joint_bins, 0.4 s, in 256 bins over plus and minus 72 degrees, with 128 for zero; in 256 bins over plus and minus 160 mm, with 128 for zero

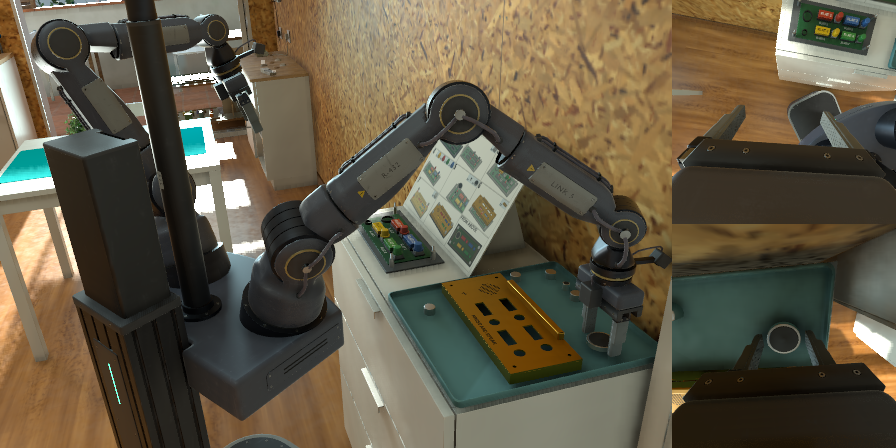R joints 32 40 -34 74 12 55 -28, 366 -623 841, 0 0 -100, -56 -83 0, 60. L joints 1 -15 13 111 -11 71 -19, 336 211 1123, 27 -15 -95, -50 -86 0, 110. Torso joints 487. Base. Camera -556 -875 1493, 66 62 -43, 66 -75 -7

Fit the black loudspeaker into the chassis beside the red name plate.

128 128 128 129 128 127 128 47 128 128 128 128 128 128 128 255 128 128 128 128
